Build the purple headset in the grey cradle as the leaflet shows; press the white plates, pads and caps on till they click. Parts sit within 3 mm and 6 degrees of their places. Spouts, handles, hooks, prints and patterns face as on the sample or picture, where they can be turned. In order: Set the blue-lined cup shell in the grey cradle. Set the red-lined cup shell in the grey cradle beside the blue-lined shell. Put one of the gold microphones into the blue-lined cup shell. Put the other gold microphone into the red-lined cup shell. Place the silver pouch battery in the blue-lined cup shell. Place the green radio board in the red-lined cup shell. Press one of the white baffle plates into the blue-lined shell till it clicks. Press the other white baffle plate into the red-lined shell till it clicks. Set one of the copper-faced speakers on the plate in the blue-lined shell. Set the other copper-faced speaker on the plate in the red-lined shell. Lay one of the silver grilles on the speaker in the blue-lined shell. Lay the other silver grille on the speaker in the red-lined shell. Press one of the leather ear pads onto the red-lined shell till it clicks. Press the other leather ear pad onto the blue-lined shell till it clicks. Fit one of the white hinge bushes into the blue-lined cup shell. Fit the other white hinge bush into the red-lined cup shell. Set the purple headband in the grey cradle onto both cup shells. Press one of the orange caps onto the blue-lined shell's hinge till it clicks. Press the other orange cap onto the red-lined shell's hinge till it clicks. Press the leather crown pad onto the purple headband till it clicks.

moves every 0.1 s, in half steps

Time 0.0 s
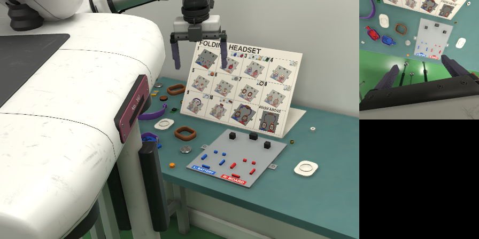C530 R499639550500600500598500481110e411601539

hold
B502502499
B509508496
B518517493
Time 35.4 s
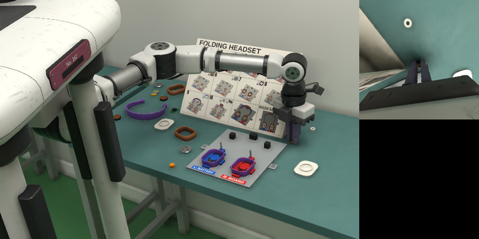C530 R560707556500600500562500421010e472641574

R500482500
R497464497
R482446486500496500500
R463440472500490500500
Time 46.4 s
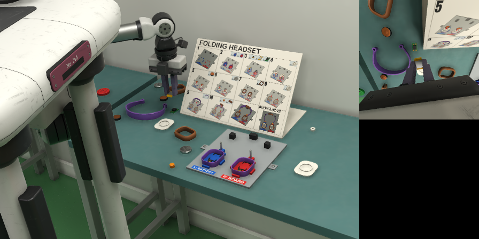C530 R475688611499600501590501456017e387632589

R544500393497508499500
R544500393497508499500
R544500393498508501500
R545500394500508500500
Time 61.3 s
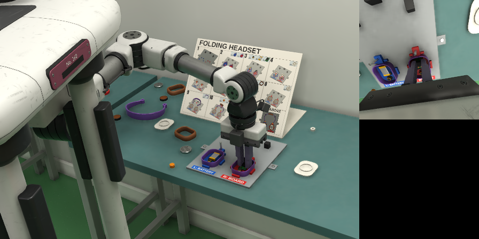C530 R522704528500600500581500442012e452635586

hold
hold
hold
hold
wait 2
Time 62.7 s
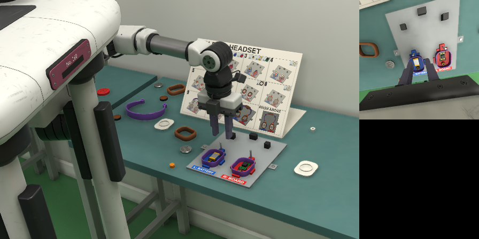C530 R507689547500600500582500443038e431628591

R426498591e389514513
R428500591500498500500e393514506
R428500591
R426500591
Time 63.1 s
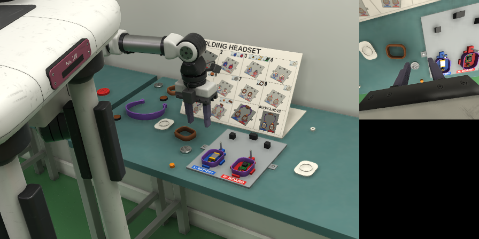C530 R492689566501600500582499443046e408630593

R426500591501498502500
R427502593
R427506593
R428512591500498500500
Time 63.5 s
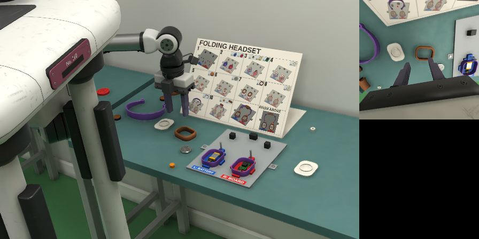C530 R477689585500600500583500444046e388631589

R433526582
R442540572
R461548550
R480546525
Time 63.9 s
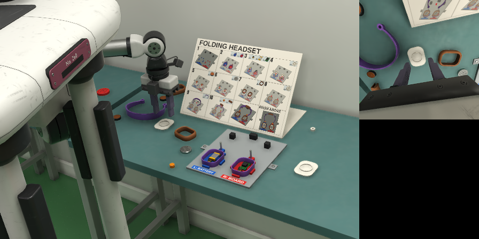C530 R467698598501600499583499445046e377636585

R491532510
R497516503
R500506500
hold
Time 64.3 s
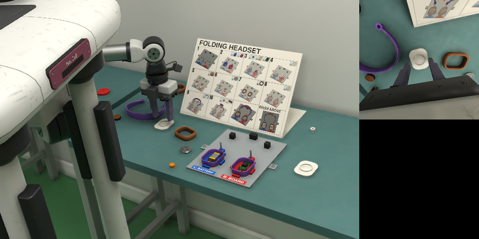C530 R466701599500600500583500445046e376638585

hold
R502500499500498500500
hold
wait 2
R500512500
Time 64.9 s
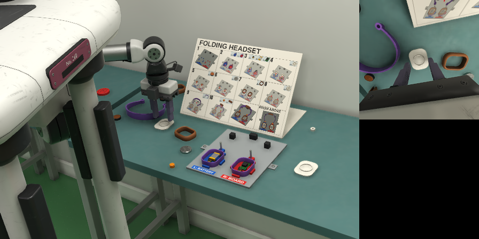C530 R466701599500600500584500445046e376638585

R500522500500498500500
R500526500
R500520500501498502500
R499512498
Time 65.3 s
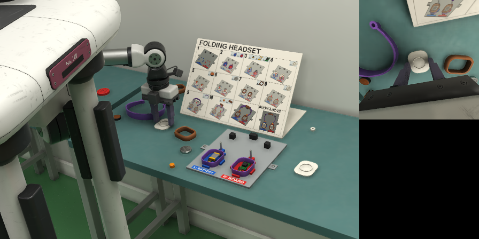C530 R466705599500600500584500446046e377640585

R500504500
hold
R500500500500500500460
R500500500500500500460
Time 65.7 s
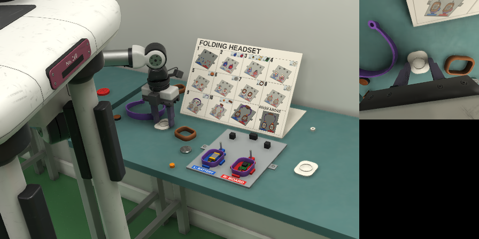C530 R466706598500600500584500446046e377640586

R500500500500500500460
hold
R500500500500500500460
hold
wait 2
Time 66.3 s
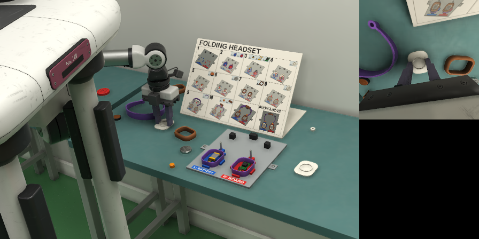C530 R466706598500600500584500447033e377640586

R500484500
R501466497
R506442489
R515428477500502500500e510470503
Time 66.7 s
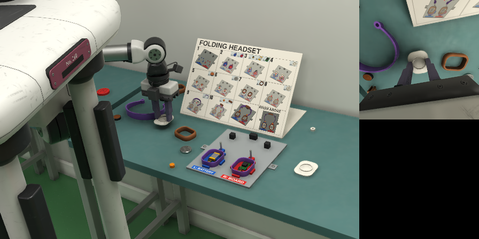C530 R466701598500600500584500447033e377636586

R529430454
R541444430500502500500
R551464416500504500500
R554484408
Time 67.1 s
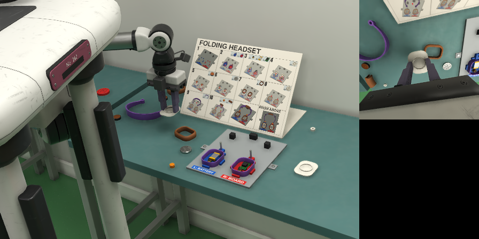C530 R474688585500600501583501445033e384630588

R558496406
R557500405498504501500
R557500405
R557500405499504498500
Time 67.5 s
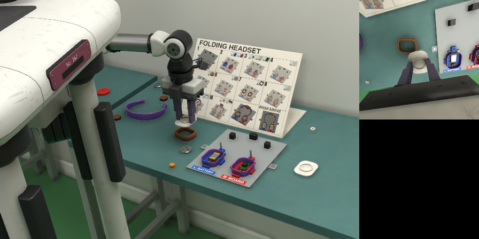C530 R486687565499600500582501443033e400628592

R558504406
R556512407500504500500
R550528418
R542540432
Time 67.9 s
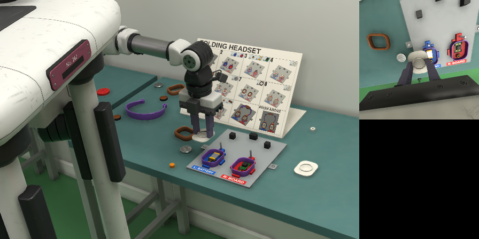C530 R497690546499600501581501441033e420627593

R526546457499502498500
R514540480499502498500
R503528492
R501514497
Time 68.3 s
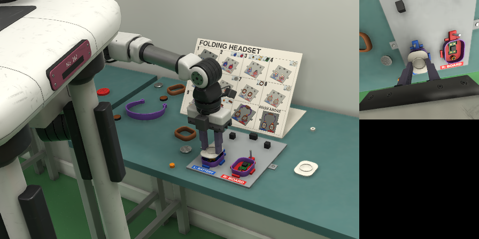C530 R501698540500600500580500441033e428631592

hold
hold
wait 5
R500502500500498500500
R501506502
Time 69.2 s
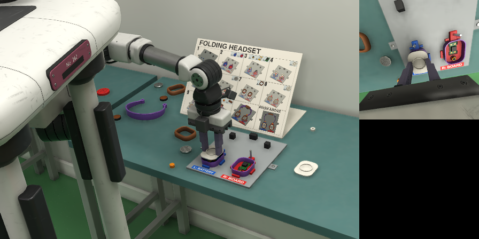C530 R501698540500600500581500441033e428632593

R501508502500496500500
R500510500
R499512498
hold
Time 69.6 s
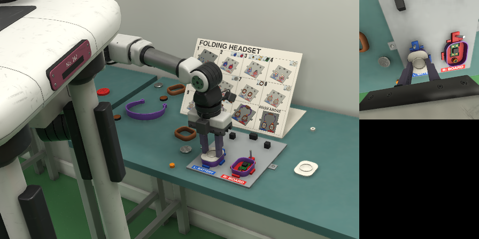C530 R501701540500600500582500442033e428632593

R500504500
hold
hold
R500514500
R500522500
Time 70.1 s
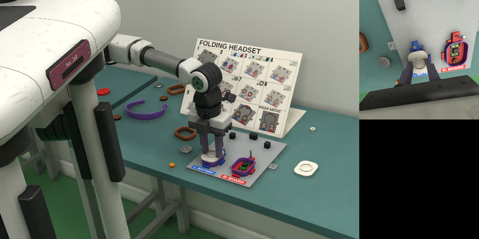C530 R501701540500600500582500442033e428633593

R500528500
R500532500
R500534500
hold
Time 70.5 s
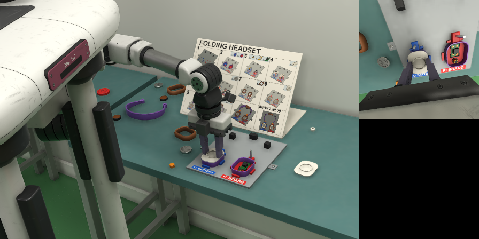C530 R501701540501600501582500442033e428633593

hold
R500518500
R500504500
R500502500
R500502500500502500510
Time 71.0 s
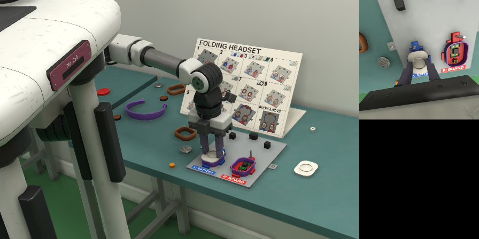C530 R501701540500600500582500442033e428633593

R500502500500500500504
hold
hold
hold
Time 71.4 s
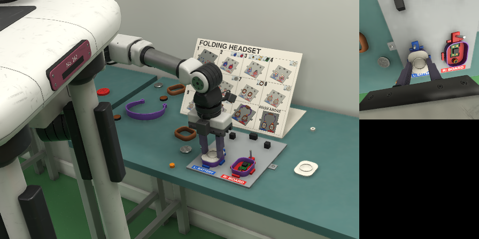C530 R501701540500600500582500442038e428632593

hold
hold
R500486500
R504472499e502494499
R527464492500502500500
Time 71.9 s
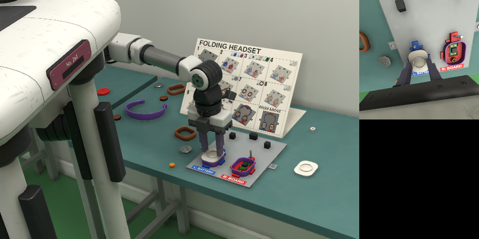C530 R501698540500600500582500442037e428632592

R554468483500502500508
R580478475500502500500
R596490471500502500500
R604498470500504500500
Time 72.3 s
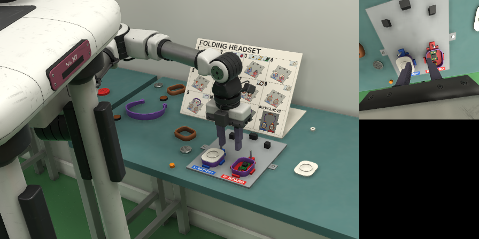C530 R514693536500600500581500441039e443630589

R606500469
R603500468500502500500
R603502468499504498500
R604506470
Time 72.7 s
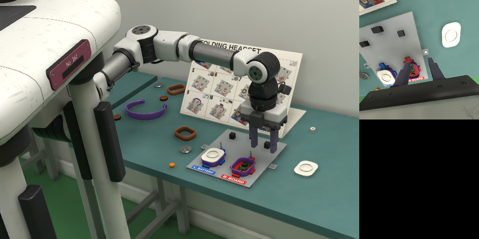C530 R535693530499600500580501440045e463631579

R602510471499502498500
R594518472500502500500
R580528475
R556532484501502497500
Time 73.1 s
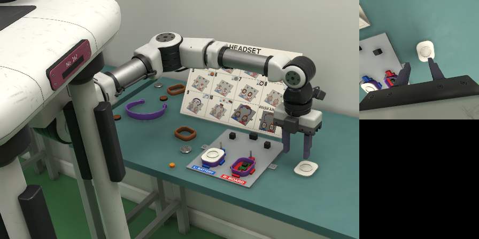C530 R557696523499600499579501438045e479634567

R534532493501502497500
R514524499
R504514499
R500504500
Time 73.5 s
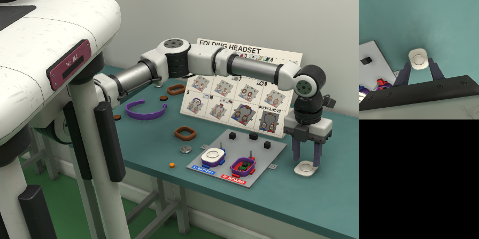C530 R562701522500600500578500437045e482636564

hold
hold
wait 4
R500512500
R501522502
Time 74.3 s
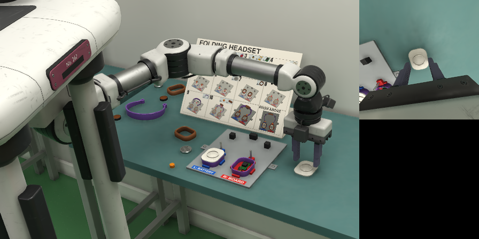C530 R562702522500600500578500437045e482637564

R501524502
R500518500
R499512498
hold
